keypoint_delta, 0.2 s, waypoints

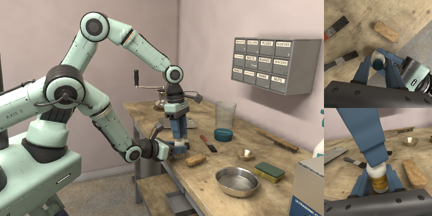R 69 423 848, 78 24 58, 60 0 -80, 37. L 69 365 848, 14 99 -8, -58 2 -81, 36. Camera 467, 0 30 95, 100 0 0

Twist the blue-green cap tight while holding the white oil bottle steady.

R500500500503500496497500504 L515500490465502522471504517
